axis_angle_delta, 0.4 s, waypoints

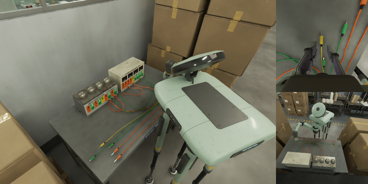R 612 -197 50, 6 -8 -99, -79 -62 0, 31. Base. Camera -331 499 952, 69 -28 -67, -36 -93 3

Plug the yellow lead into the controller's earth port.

position: 0.3 -0.1 -3.1; rotation: -0.68 -0.73 0.03 0.4; gripper: 0.0
